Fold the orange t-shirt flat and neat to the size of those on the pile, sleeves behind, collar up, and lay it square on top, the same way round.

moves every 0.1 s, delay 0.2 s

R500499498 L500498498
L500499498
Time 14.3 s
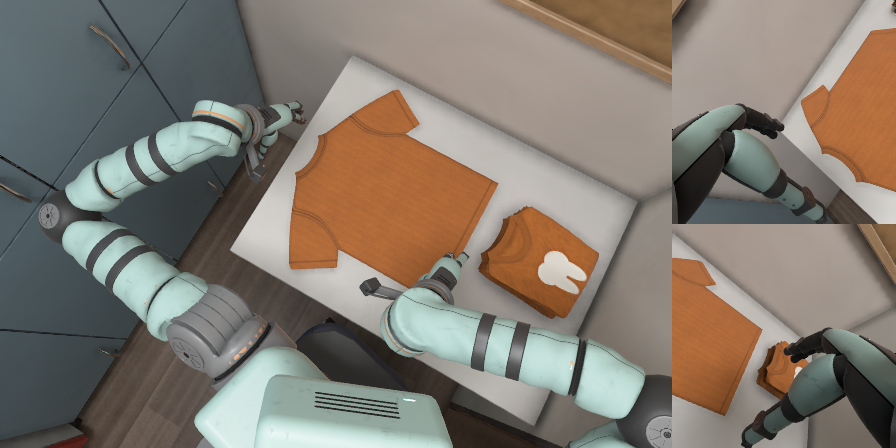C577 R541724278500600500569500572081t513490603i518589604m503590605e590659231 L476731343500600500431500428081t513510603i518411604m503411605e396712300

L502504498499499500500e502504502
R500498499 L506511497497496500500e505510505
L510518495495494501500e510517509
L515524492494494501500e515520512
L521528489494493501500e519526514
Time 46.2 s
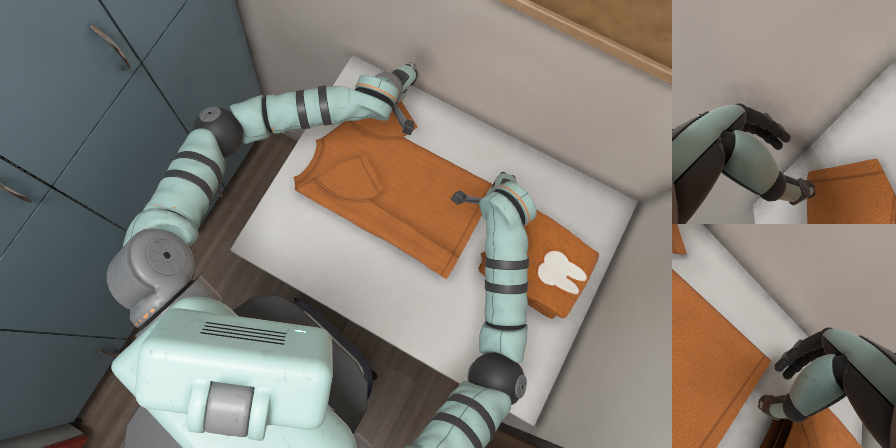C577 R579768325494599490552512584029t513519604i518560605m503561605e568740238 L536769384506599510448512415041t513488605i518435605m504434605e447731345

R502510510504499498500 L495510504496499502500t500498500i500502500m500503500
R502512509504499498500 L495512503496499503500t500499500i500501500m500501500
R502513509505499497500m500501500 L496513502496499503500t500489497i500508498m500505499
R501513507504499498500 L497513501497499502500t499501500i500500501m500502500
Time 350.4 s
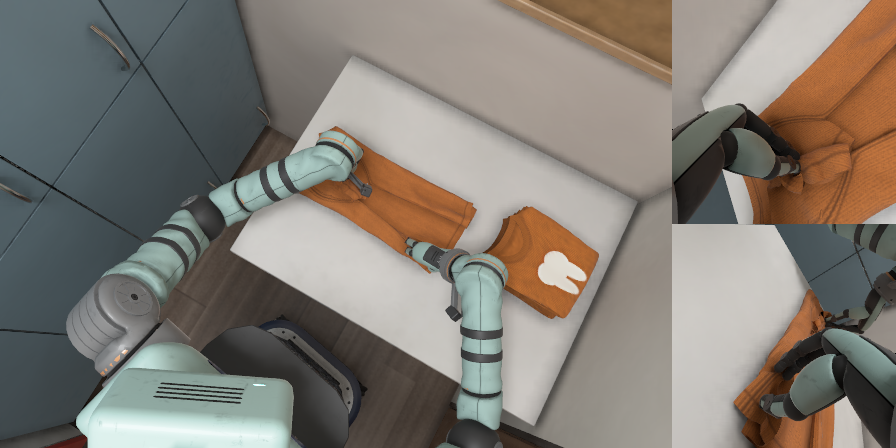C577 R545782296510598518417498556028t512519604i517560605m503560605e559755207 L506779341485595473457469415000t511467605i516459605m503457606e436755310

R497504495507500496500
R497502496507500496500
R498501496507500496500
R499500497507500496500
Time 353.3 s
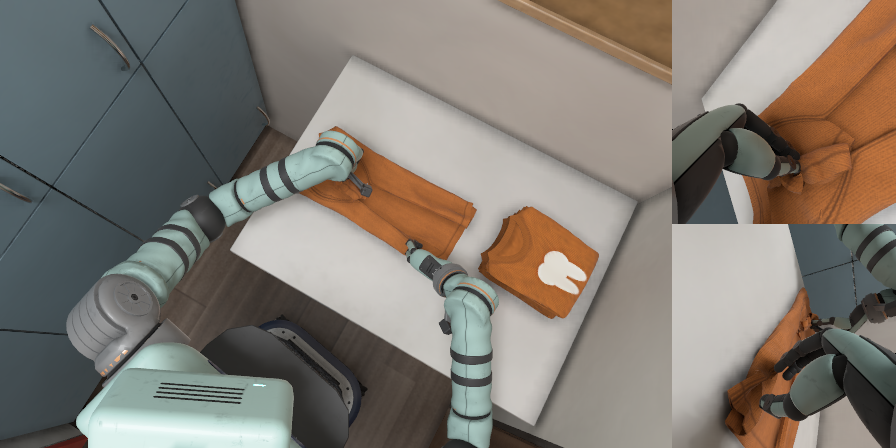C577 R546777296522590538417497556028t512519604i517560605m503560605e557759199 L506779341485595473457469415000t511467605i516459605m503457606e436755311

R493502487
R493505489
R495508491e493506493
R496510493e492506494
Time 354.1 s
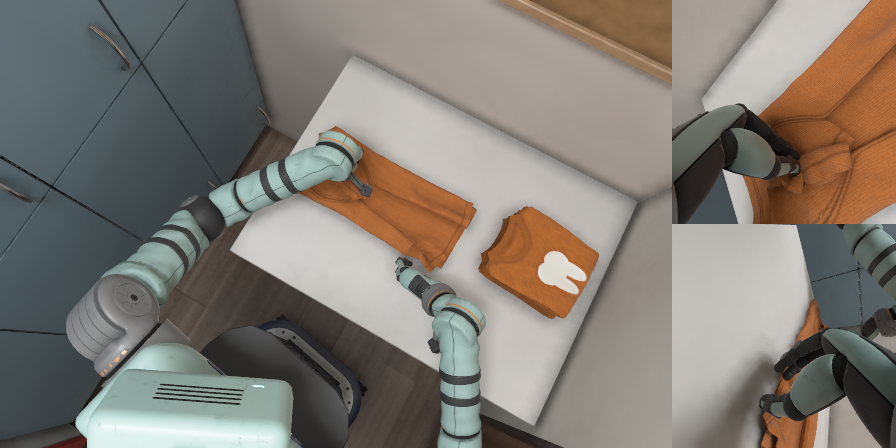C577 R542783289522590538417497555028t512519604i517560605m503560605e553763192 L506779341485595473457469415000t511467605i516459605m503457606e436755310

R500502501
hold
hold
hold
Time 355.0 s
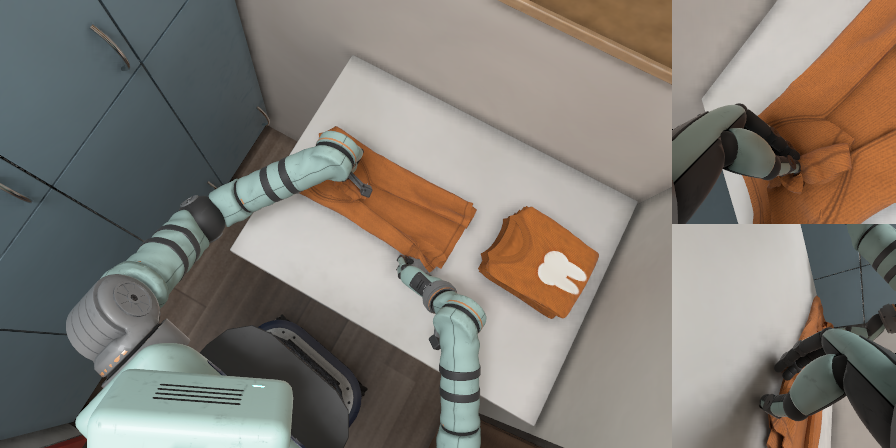C577 R543785291522590538417497555028t512519604i517560605m503560605e553763194 L506779341485595473457469415000t511467605i516459605m503457606e436755310

R503498504
R502497505
R502497505
R503497504
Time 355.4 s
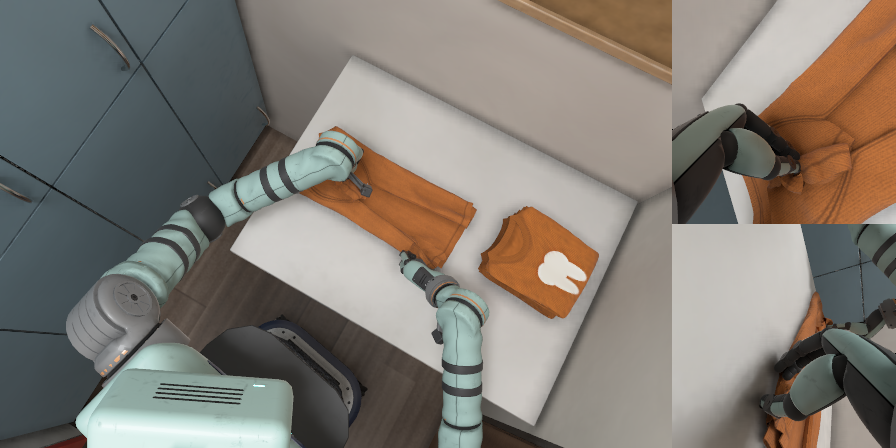C577 R545785294522590538417497555028t512519604i517560605m503560605e554762196 L506779341485595473457469415000t511467605i516459605m503457606e436755310

R503495504
R502495504
R502495504
R502495504
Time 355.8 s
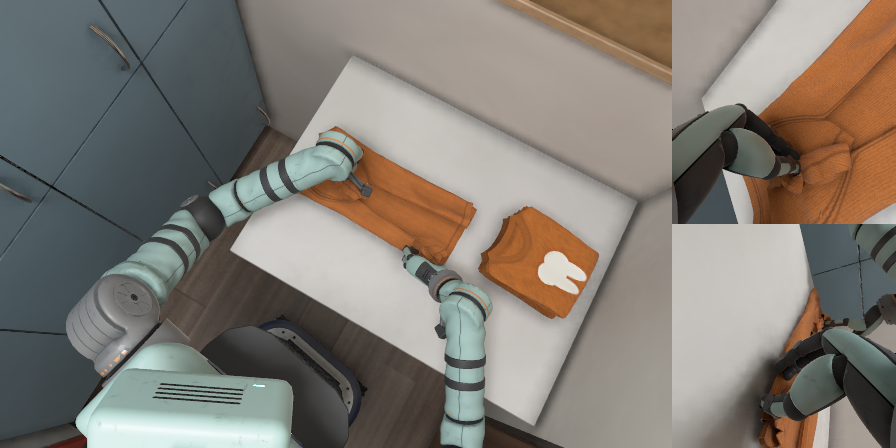C577 R546783296522590538417497555028t512519604i517560605m503560605e555761199 L506779341485595473457469415000t511467605i516459605m503457606e436755310

R502495504
R502495504
R502496504
R503497505
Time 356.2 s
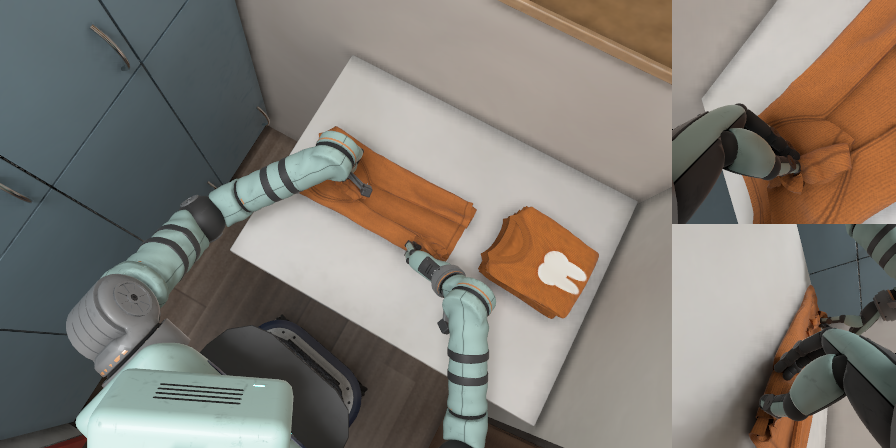C577 R547782298522590538417497555028t512519604i517560605m503560605e555760201 L506779341485595473457469415000t511467605i516459605m503457606e436755310

R503497505
R502498505
R502498504
R501498502
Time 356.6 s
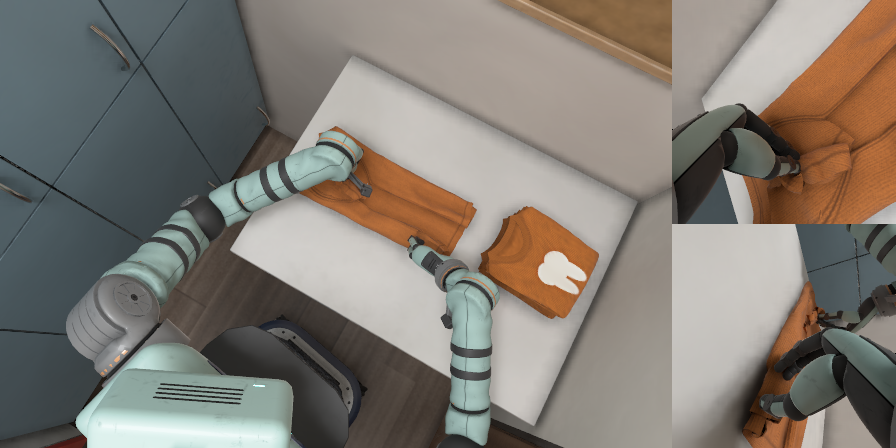C577 R549781301522590538417497555028t512519604i517560605m503560605e556759203 L506779341485595473457469415000t511467605i516459605m503457606e436755310

hold
hold
R499496498499500500500
R499493497498500501500
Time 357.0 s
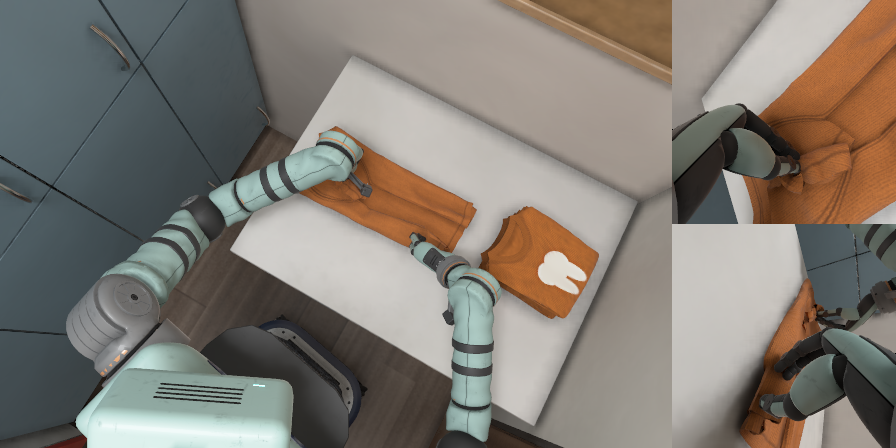C577 R549781302522590538417497555028t512519604i517560605m503560605e556758204 L506779341485595473457469415000t511467605i516459605m503457606e436755310

R498492497498500501500e501498504
R498491497497500502500
R498490498496500503500
R499490498495500503500
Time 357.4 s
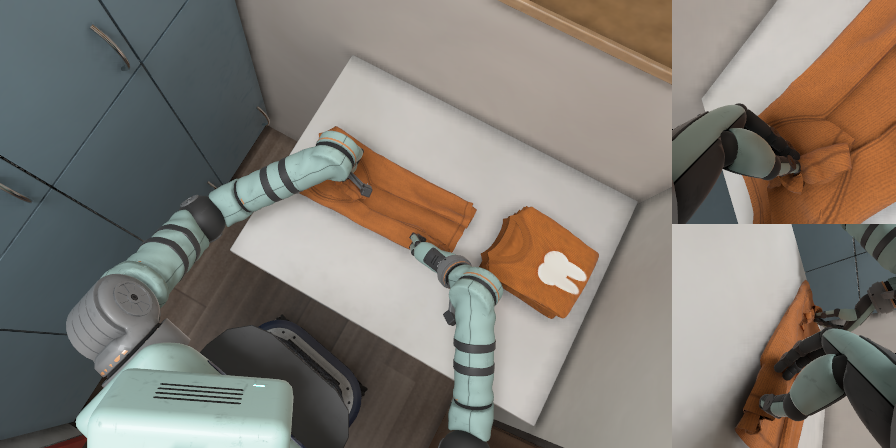C577 R549779301521591536417497555028t512519604i517560605m503560605e557757205 L506779341485595473457469415000t511467605i516459605m503457606e436755310

R500491500492500504500
R501492502488500506500
R502492503487500507500
R502493504488500507500
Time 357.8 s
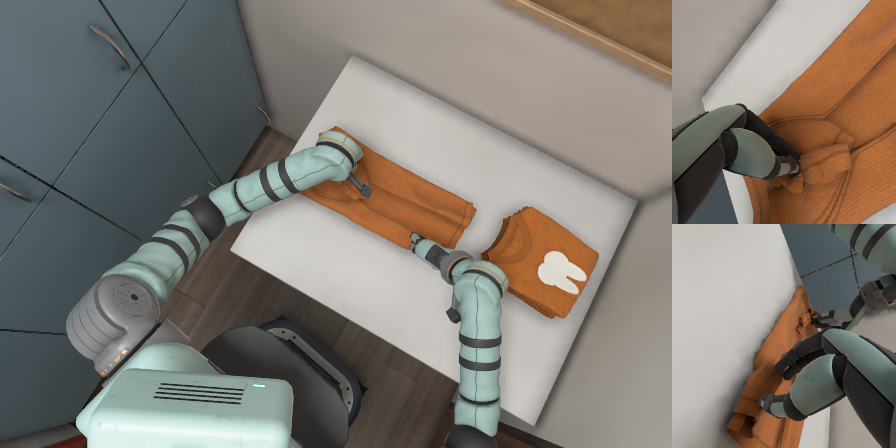C577 R548776300515596526417498556028t512519604i517560605m503560605e561751210 L506779341485595473457469415000t511467605i516459605m503457606e436755310

R502494504489500507500
R502495504490500506500
R503496504492500504500
R502497504494500503500
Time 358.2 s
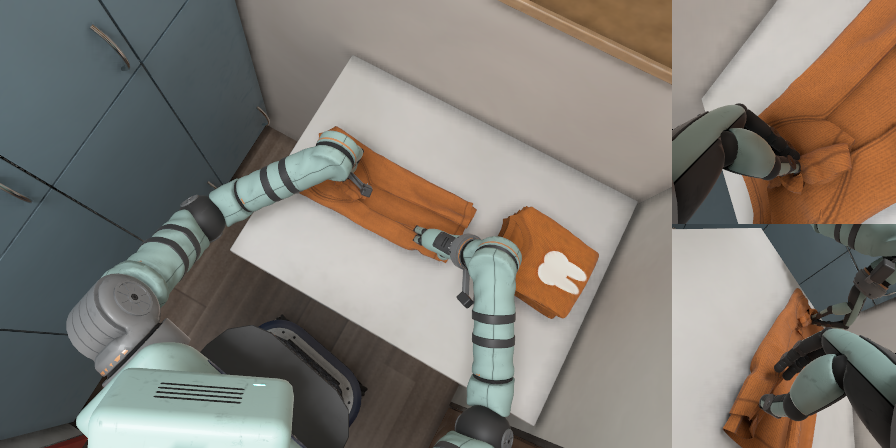C577 R549774302504600508417499556028t512519604i517560605m503560605e563744218 L506779341485595473457469415000t511467605i516459605m503457606e436755310

hold
hold
R499498499500500500500
R500498499
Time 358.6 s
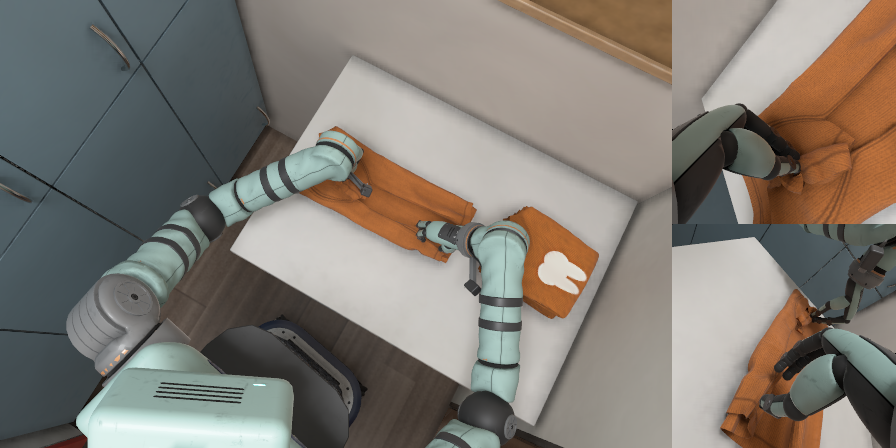C577 R550773303500600500417500556028t512519604i517560605m503560605e563741221 L506779341485595473457469415000t511467605i516459605m503457606e436755310

hold
hold
L498498497 B502500500
L496498495 B505501499
L494499493 B508501498
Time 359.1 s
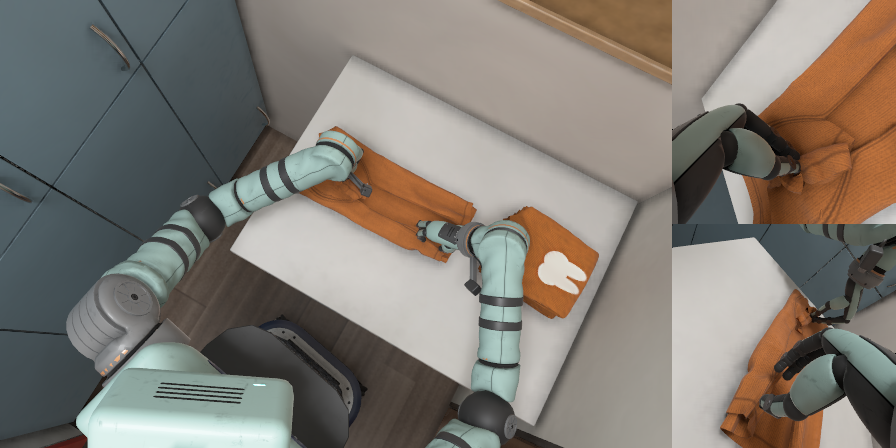C577 R550773303500600500417500556028t512519604i517560605m503560605e563741222 L506779341485595473457469415000t511467605i516459605m503457606e436755311

L492500492 B510501498
L492499490500499500500 B512502498
L491498488 B513502498
L490498489 B513502498
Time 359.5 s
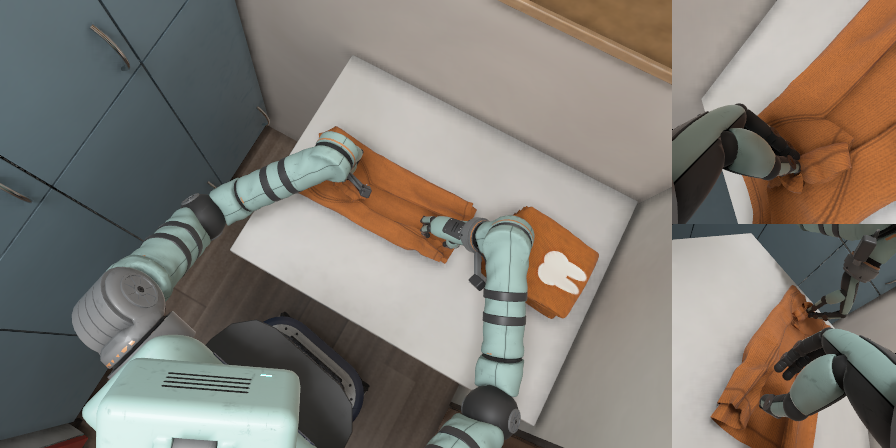C577 R553773307500600500417500556028t512519604i517560605m503560605e566741225 L506780341485595473457469415000t511467605i516459605m503457606e436757312

L491499489 B513502498
L492498490 B511502498
L493498492 B509501498
L495498494 B506501499
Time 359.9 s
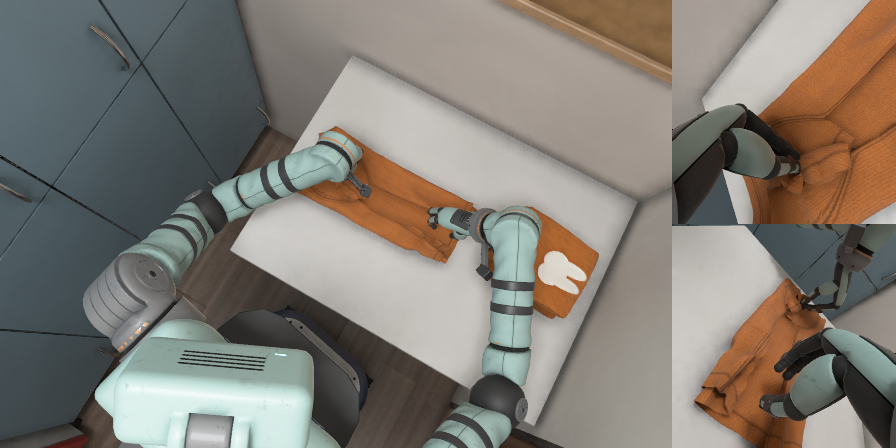C577 R557773311500600500418500557028t512519604i517560605m503560605e569741229 L506780341485595474457469415000t511467605i516459605m503457606e437760315

hold
hold
hold
hold
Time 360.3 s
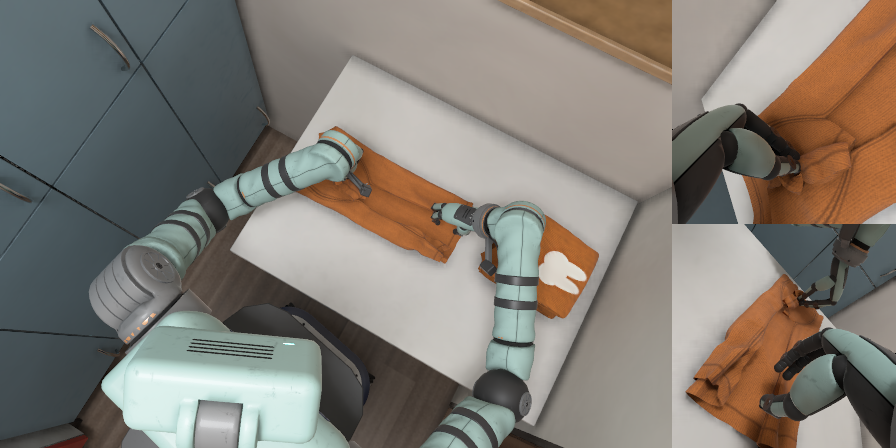C577 R558773312500600500418500557028t512519604i517560605m503560605e570741230 L506780341485595473457469415000t511467605i516459605m503457606e437761316

hold
R498499497t500502500i500498500m500499500
R496499493t500501500i500499500m500500501
R494499490500499500500t501506499i500496499m500499500
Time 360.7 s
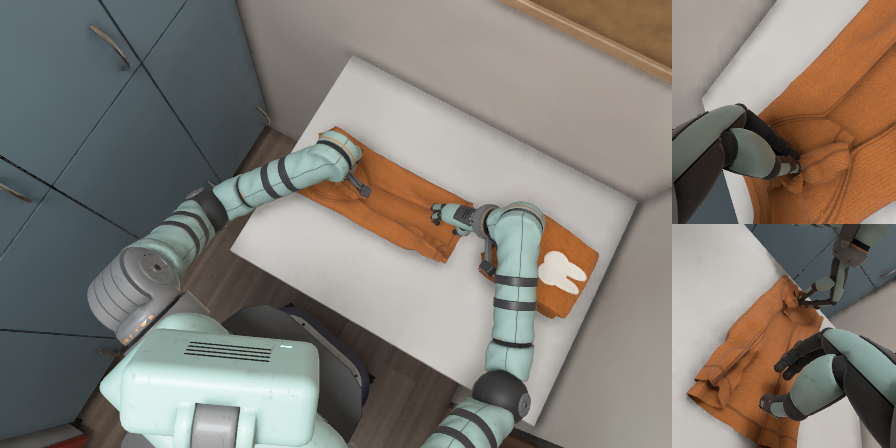C577 R557773312500600500418500557028t512519604i517559605m503560605e570742230 L506780341485595473457469415000t511467605i516459605m503457606e437761316

R493500488t500502500i500498500m500498500
R494502487500499500500t500502500
R494503487500498500500t500507498i500495499m500497499
R493504487t500499500i500499500m500499500
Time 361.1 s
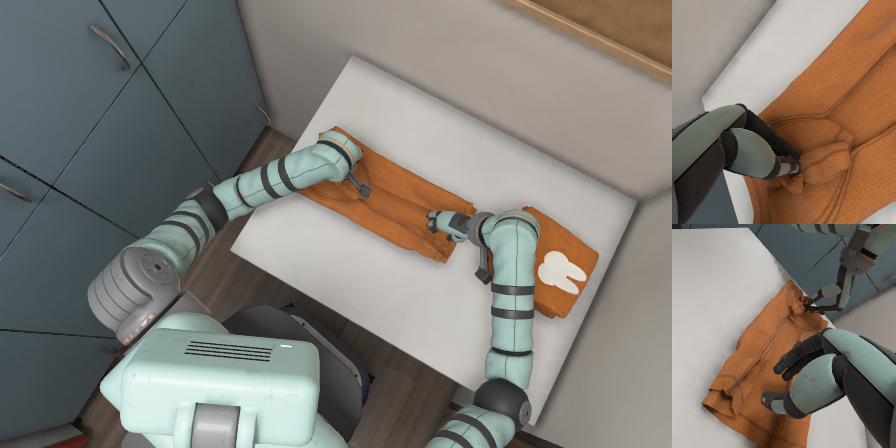C577 R555774307500600500417500556022t513522604i517557605m503558605e570744225 L506779341485595473457469415000t511467605i516459605m503457606e437761316

R493505488t500505499i500496499m500498499
R493507489t500497501i500502500m500499500
R494510490t500502500i500498500
R497511494t500497501i500502501
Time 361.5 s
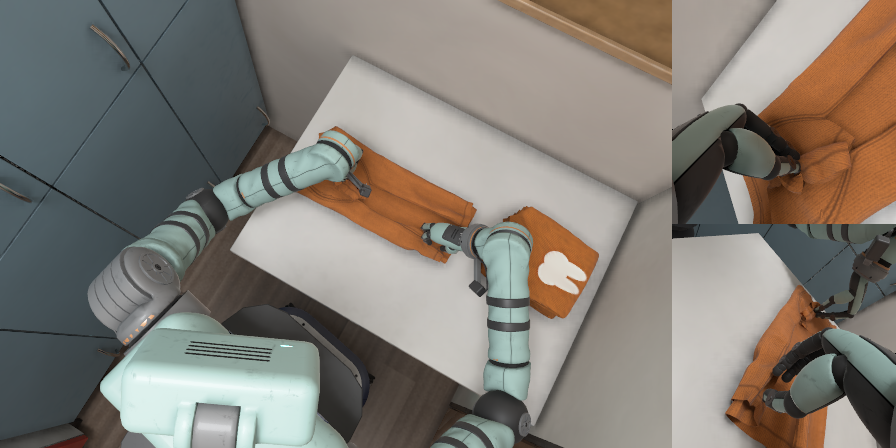C577 R552777302500600500417500555017t513526604i517553604m503556604e570747220 L506779341485595473457469415000t511467605i516459605m503457606e437761316

R499510497t500502500i500499500
R499508499t500498501i500502501
R499507499i500501500
hold
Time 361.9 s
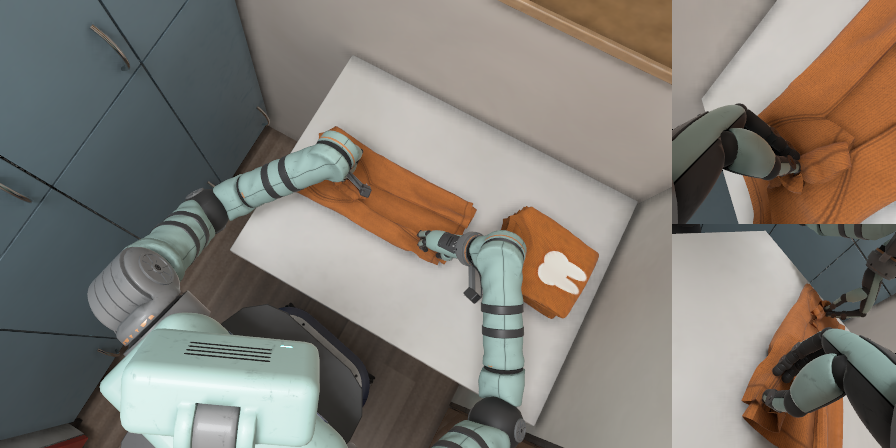C577 R551782301500600500416500555017t513525604i517554605m503556605e569750219 L506779341485595473457469415000t511467605i516459605m503457606e437761316

Rt500499500
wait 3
R499499500
hold
R500499499
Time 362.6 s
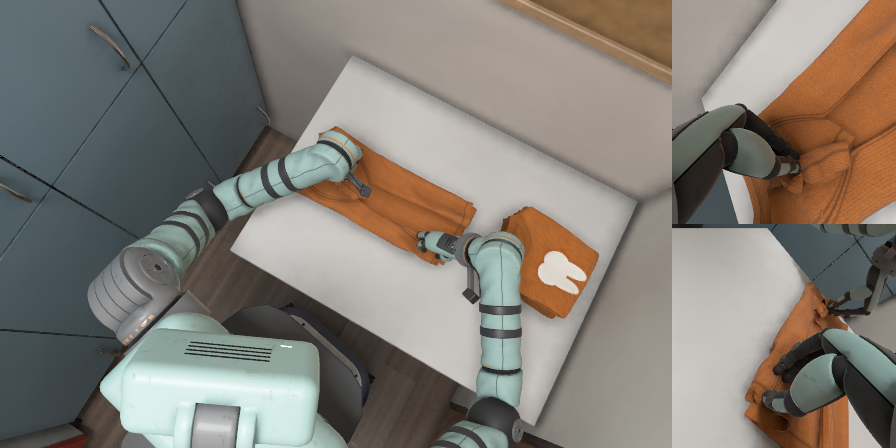C577 R551783300500600500416500555020t513523605i517555605m503556605e568750219 L506779341485595473457469415000t511467605i516459605m503457606e437761316

hold
hold
R499500499
hold
hold
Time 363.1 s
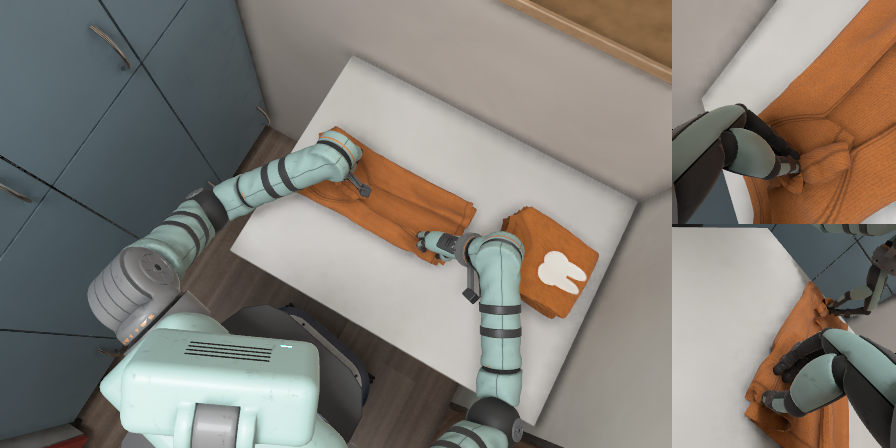C577 R551783301500600500416500555020t513523605i517555605m503556605e568750219 L506779341485595473457469415000t511467605i516459605m503457606e437761316

hold
Rt500503500i500498500m500498500
Rt500505500i500496500m500496500
Rt500505500
R500500499t500505500i500496500m500496500
Rt500505500i500496500m500496500
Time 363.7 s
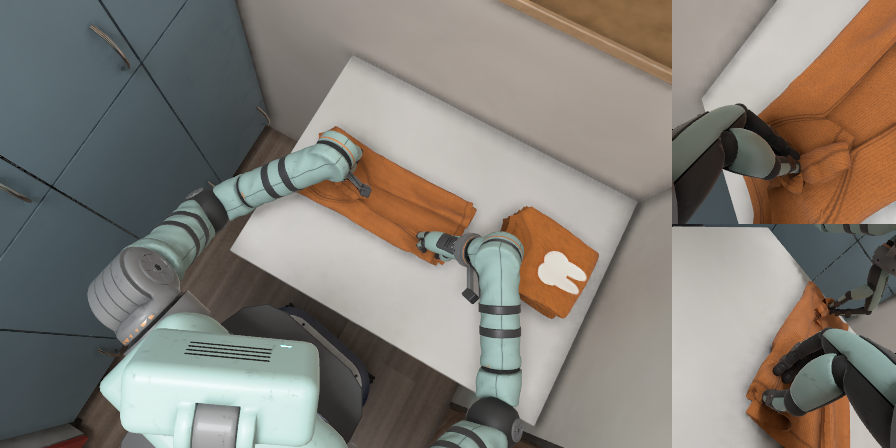C577 R551784301500600500416500555015t513526605i517553605m503553605e568750219 L506779341485595473457469415000t511467605i516459605m503457606e437761316

Rt500505500i500495500m500496500
Rt500505500i500495500m500496500
Rt500505500i500495500m500496501
R499500499t500506500i500494500m500496501
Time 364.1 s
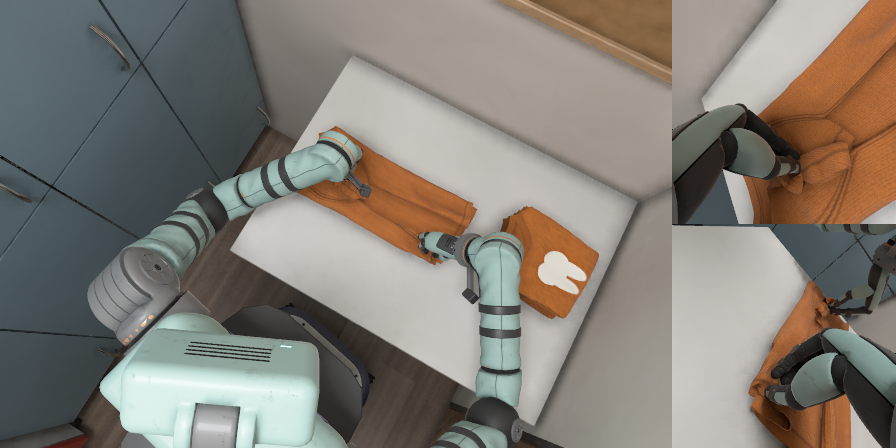C577 R551784300500600500416500555006t513531605i518548605m503549605e568750218 L506779341485595473457469415000t511467605i516459605m503457606e437761316

Rt500507499i500494499m500495500
Rt500509499i500492498m500494499
Rm500493499
Rt501504499i500497499
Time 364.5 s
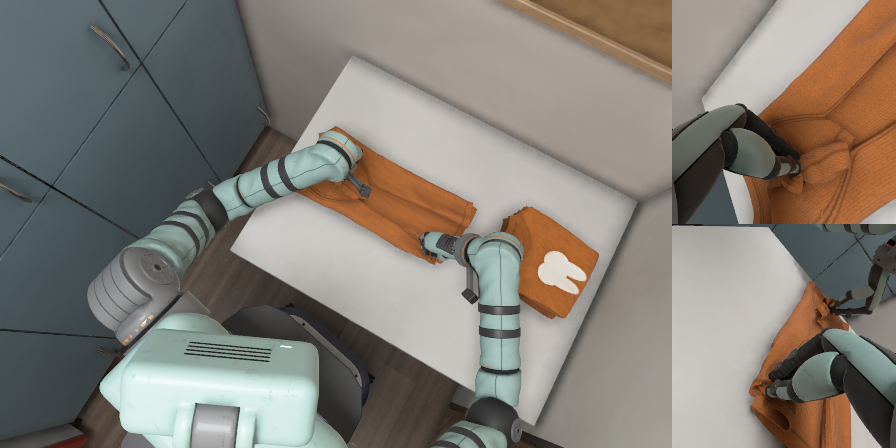C577 R551784300500600500416500555000t512533606i518545606m503545606e568750218 L506779341485595473457469415000t511467605i516459605m503457606e437761316

Rt501508498i499496499m500498499
Rt502516495i499492497m501497498
Rt502523493i498488496m501495497
Rt503526490i498486494m501494496
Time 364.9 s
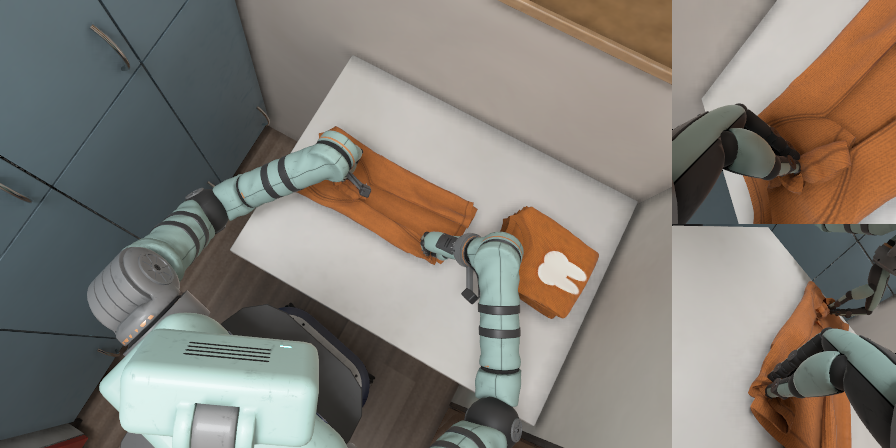C577 R551784300500600500416500555000t512533606i518544606m503543606e568750218 L506779341485595473457469415000t511467605i516459605m503457606e437761316

Rt503525491
Rm500494497
hold
R500500499
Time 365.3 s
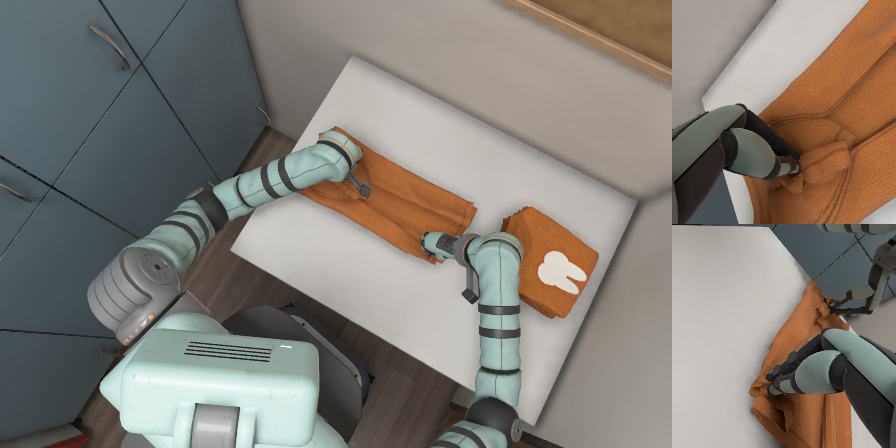C577 R551784300500600500416500555000t511535606i521540605m503543605e568751218 L506779341485595473457469415000t511467605i516459605m503457606e437761316

Ri496490496
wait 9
R499497499
R499496499
R499494498
R498492497
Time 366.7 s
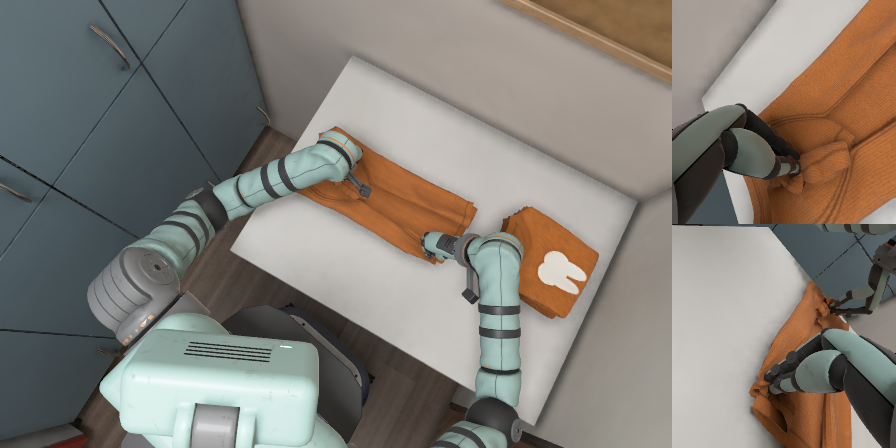C577 R551784300500600500416500555000t512536605i522540605m503543606e568750218 L506779341485595473457469415000t511467605i516459605m503457606e437761316

R498491497
R498491497m501493497
R498492498
R499493499
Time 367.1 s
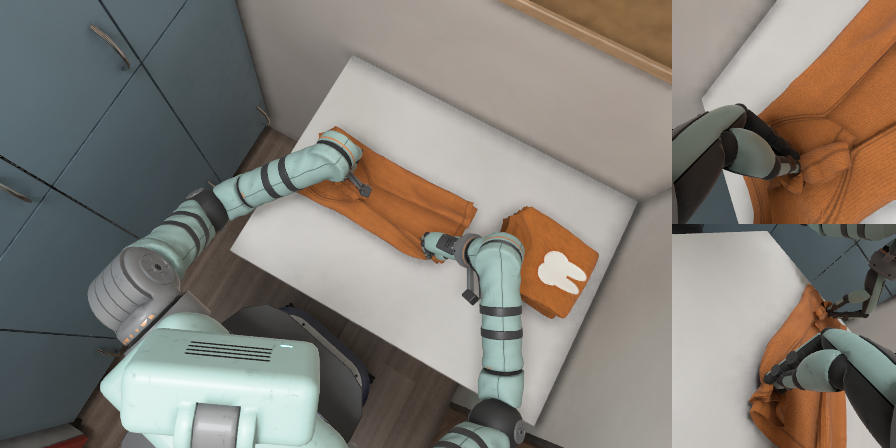C577 R550781300500600500416500555000t511542604i522539604m503543606e570749218 L506779341485595473457469415000t511467605i516459605m503457606e437761316

hold
hold
hold
R498497496
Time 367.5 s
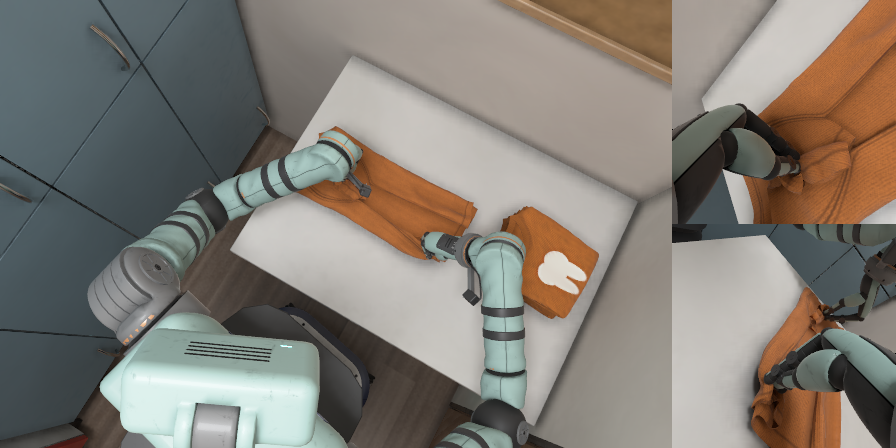C577 R550779299500600500416500555000t511542604i522539604m503543606e570749218 L506779341485595473457469415000t511467605i516459605m503457606e437761316

R496496494
R496497492
R495497491
R494497490500499501500
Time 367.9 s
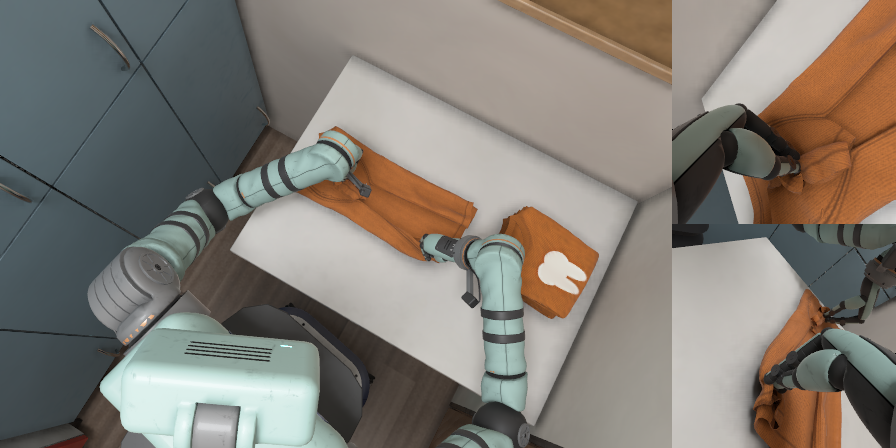C577 R549778297500600500417500555000t511542604i522539604m503543606e571749216 L506779341485595473457469415000t511467605i516459605m503457606e437761316

R494497489
R494498489498500501500
R493499490497500501500
R494500491497500502500
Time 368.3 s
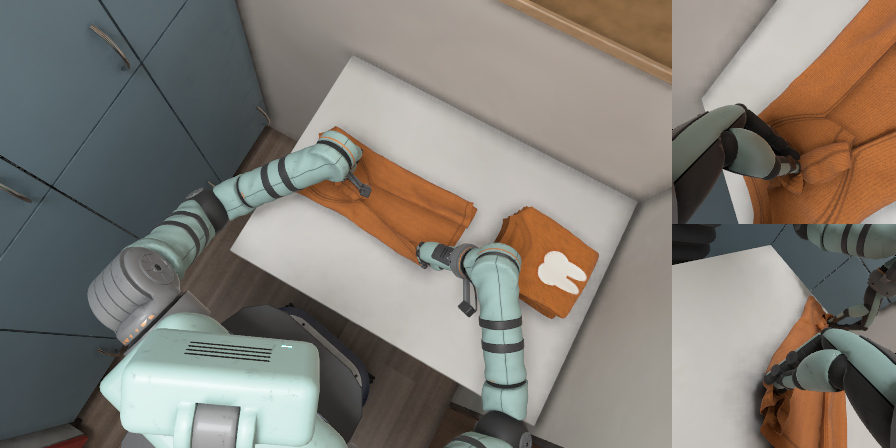C577 R547778293499600499416500554000t511542604i522539604m503543606e572750212 L506779341485595473457469415000t511467605i516459605m503457606e437761316

R494501491497500502500
R494502491497500501500
R495502492498500501500
R496502494498500502500
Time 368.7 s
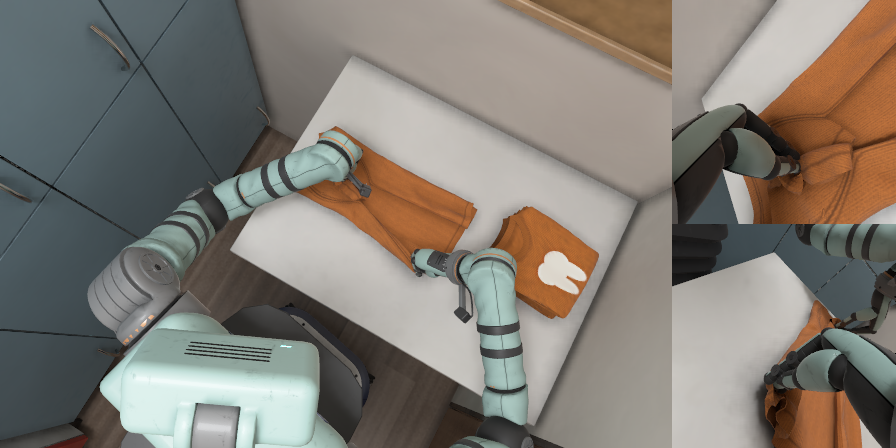C577 R544779289497600494416501555000t511542604i522539604m503543606e572750211 L506779341485595473457469415000t511467605i516459605m503457606e437761316

R497501496
R498500497
hold
hold
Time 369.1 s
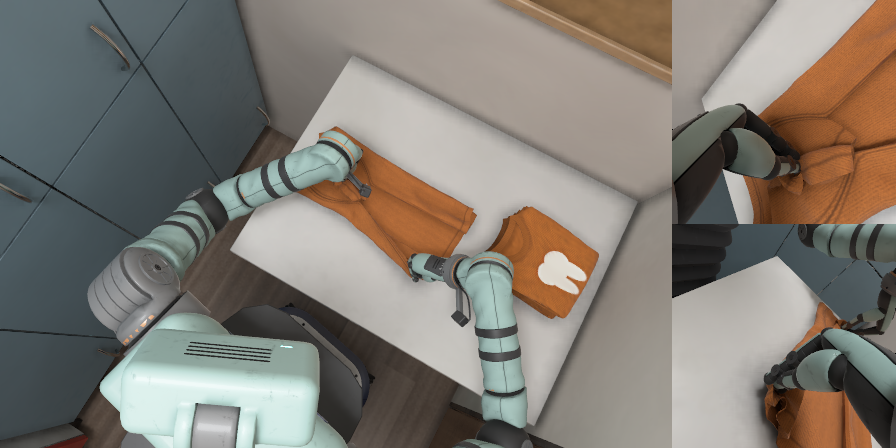C577 R543780287495600493416500555000t511542604i522539604m503543606e572750209 L506779341485595473457469415000t511467605i516459605m503457606e437761316

hold
R501497501
R502496502501500499500
R502495503
R503494504502500499500
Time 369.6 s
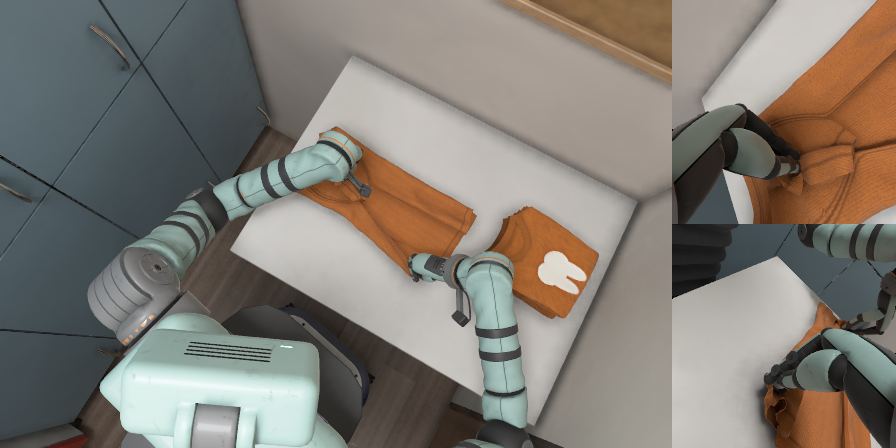C577 R543779288496600493416500555000t511542604i522539604m503543606e572750210 L506779341485595473457469415000t511467605i516459605m503457606e437761316

R504494506502500499500e498500506
R505495507502500499500
R506496508
R506496509501500499500
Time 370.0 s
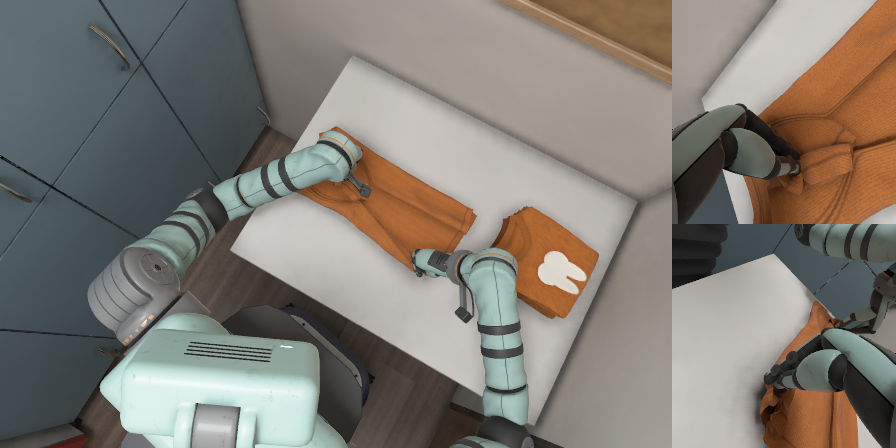C577 R545778291497600496416500555000t511542604i522539604m503543606e572750212 L506779341485595473457469415000t511467605i516459605m503457606e437761316

R506497509
R507498510501500499500
R507500510
R506502509
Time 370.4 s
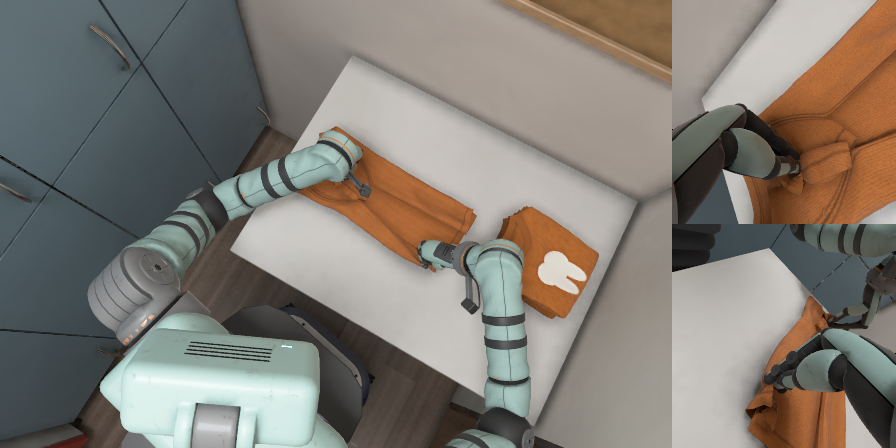C577 R549777295498600497416500554000t511542604i522539604m503543606e572748216 L506779341485595473457469415000t511467605i516459605m503457606e437761316

R506503508
R505504507
R504505506
R503504505
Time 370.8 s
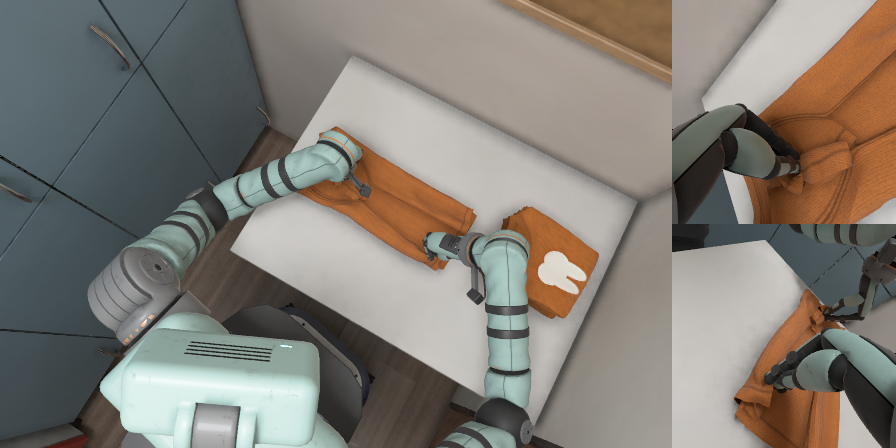C577 R551779299498600497416500555000t511542604i522539604m503543606e571747219 L506779341485595473457469415000t511467605i516459605m503457606e437761316

R502503504
R502503502
R501501501
hold
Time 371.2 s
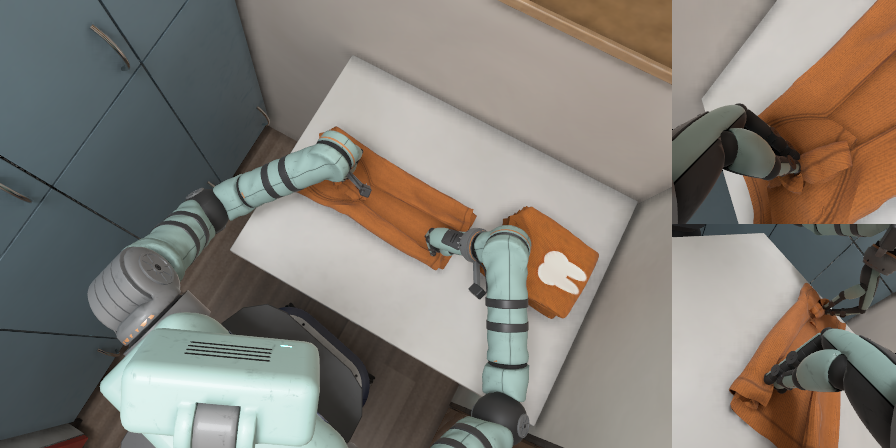C577 R553781301498600497416500554000t511542604i522539604m503543606e570747221 L506779341485595473457469415000t511467605i516459605m503457606e437761316

hold
hold
R499499498 L499498498502500499500
R499498497 L498498497503500498500
R498498497 L497498496504500498500
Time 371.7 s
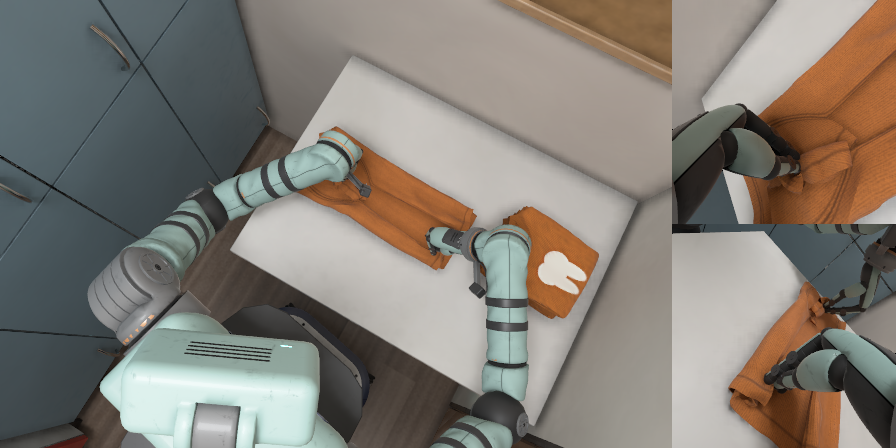C577 R553782302498600497416500555000t511542604i522539604m503543606e570747221 L506779341485596475456471415000t511467605i516459605m503457606e436761316

R498498497 L498497495505500497500
R498498497 L498498496504500497500
L498498497503500498500
R499499498
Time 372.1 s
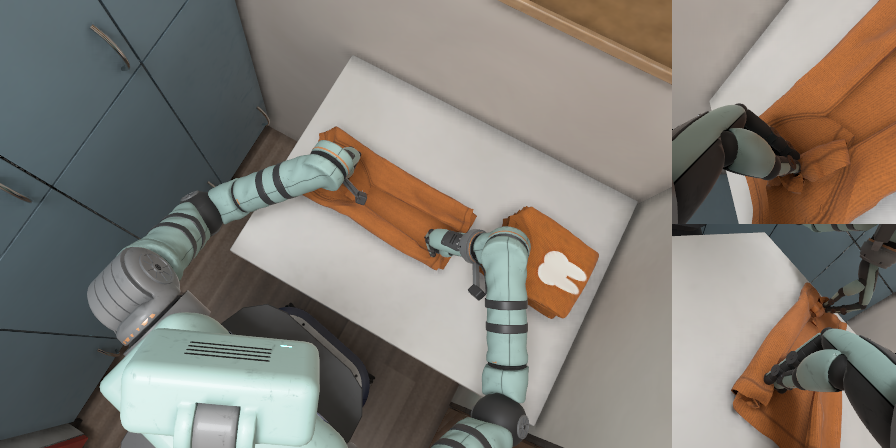C577 R552781301498600497416500555000t511542604i522539604m503543606e570748220 L505779340489597481455478413000t511467605i516459605m503457606e433762314

hold
hold
hold
Rt503512495i495494497m501495497 L499498499501500500500t503483494i500507497m501504498
R500498499t502498500i497503500m500504499 Lt502499498i501494500m500492500
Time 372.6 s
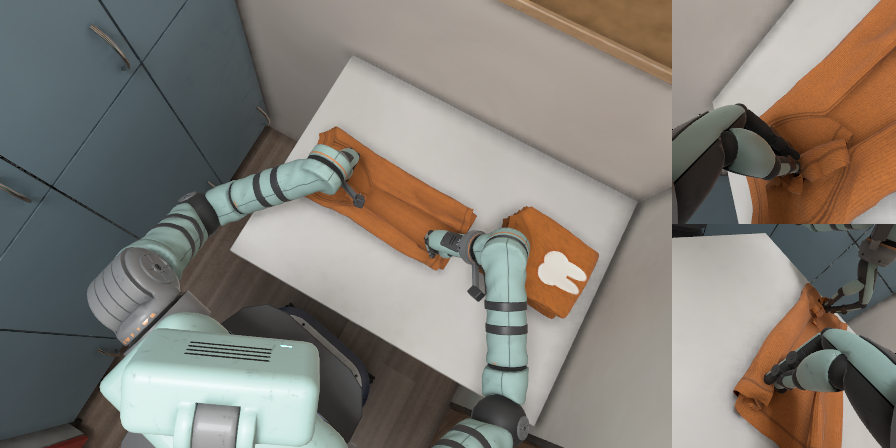C577 R552781300498600497416500555000t511542604i522539604m503543606e570748220 L505779339490598482455479413000t511467605i516459605m503457606e433762314

R500497499t502485501i497516501m500513499 L499498499502500499500t502516500i501479501m500483500
Rt503475502i499519501m500514500 L500497499t502523500i501478501m500481500
Rt505475501i500520500m500509499 L499497499502500499500t501522500i500481500m501486500
R499498500t504478500i498516500m500507500 L499497499502500498500t500512499i500489499m501489499
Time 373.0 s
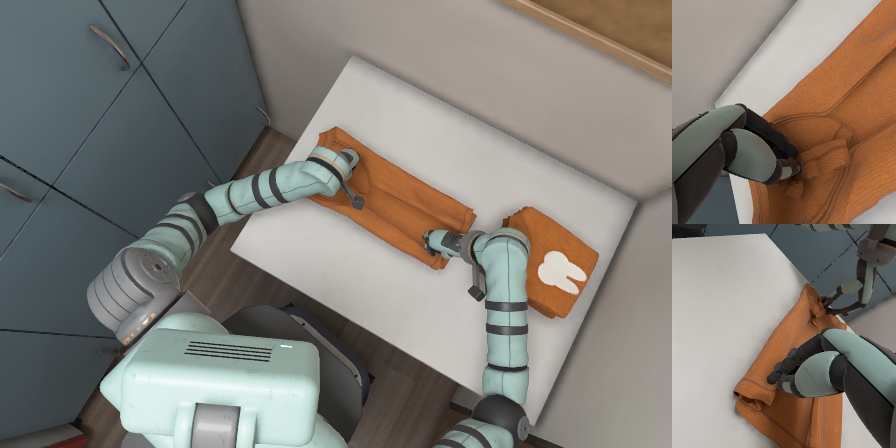C577 R552781300498600497416500555004t510535604i518549605m503553606e570748220 L505779339491598484455482413021t512477605i518443606m503443606e432762314

R499497500t501492500i499506500 L499497498502500498500
Rt500497500i500501500 L500497499502500499500m500496500
Rt499501500 L500497499
R500498499 L500497499501500500500
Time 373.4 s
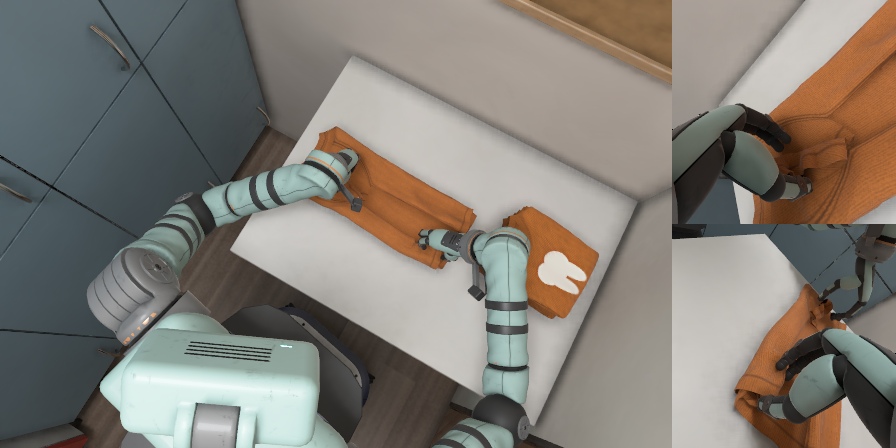C577 R552781300498600497416500555032t513516604i517562605m503560606e570747220 L505778339493599487455485412044t512489604i518433605m504433605e431762314

hold
hold
hold
L499498498502500498500
L499498496505500497500
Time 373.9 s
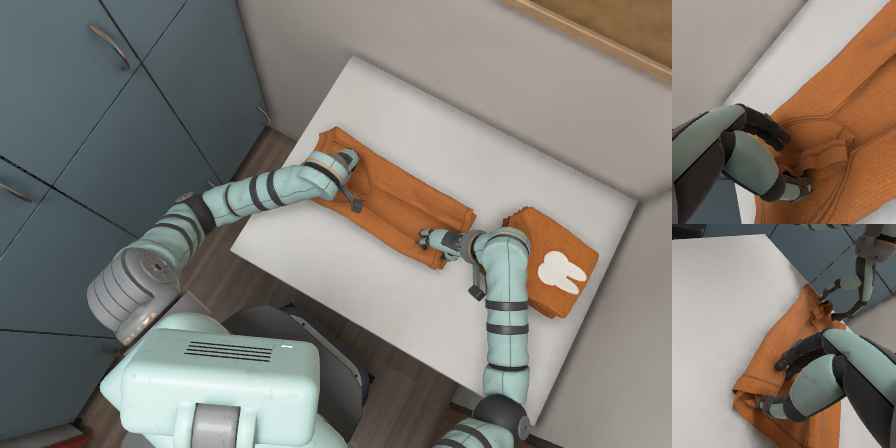C577 R552781300498600497416500555031t513518604i518561605m503560606e571747220 L505778339493599488455486412044t512489604i518432605m504432605e431762314

L499499495507500496500
L499499495507500496500
L499498495508500495500
L499498494510501494500
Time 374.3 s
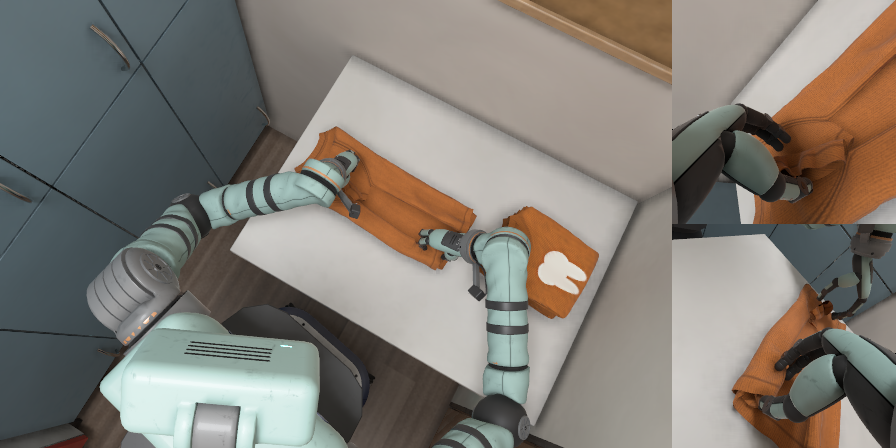C577 R552781300498600497416500555031t513518604i518561605m503560606e571747220 L505778338498600496454495411044t512489604i518432605m504432605e427763313

L499499494511500494500
L500500495511500493500
L501501495512500493500
L501501495513500493500
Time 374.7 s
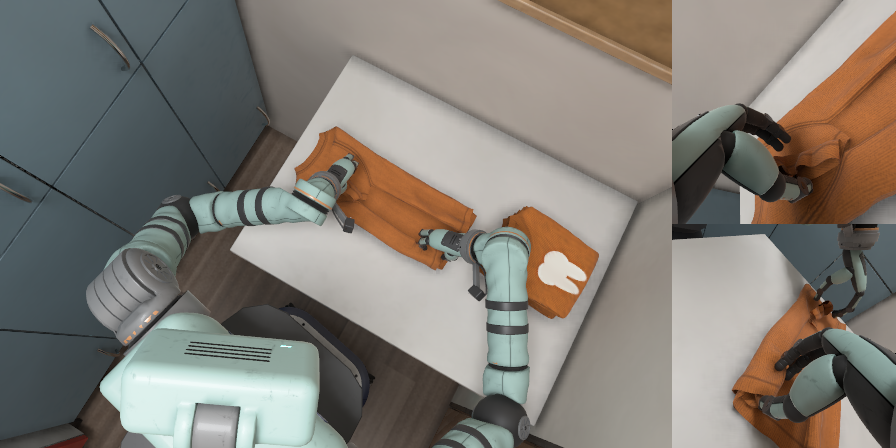C577 R552781300498600497416500555031t513518604i518561605m503560606e570747220 L505778337506599511455513412044t512489604i518432605m504432605e421763313

L502500498509500495500
L502499502504500497500
L504498507
L506498510e504494510
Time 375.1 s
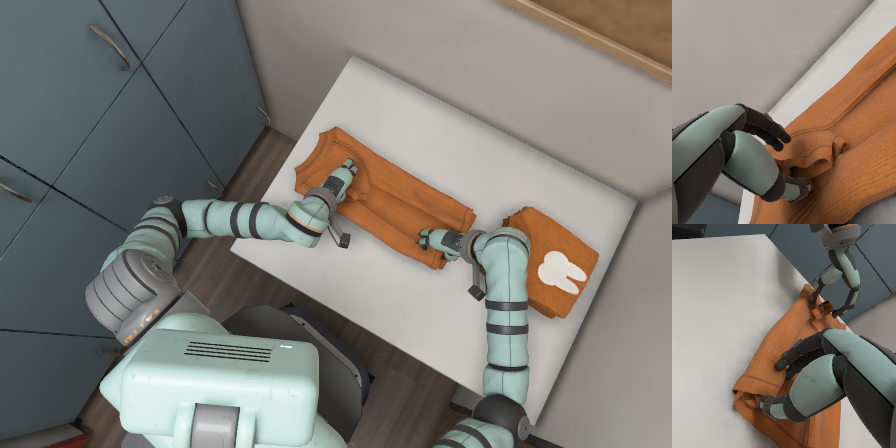C577 R552781300498600497416500555031t513518604i518561605m503560606e571747220 L506779336515595526457530415044t512489604i518432605m504432605e417763312

L506499510
L505498509
L504498508501500500500
L503498506
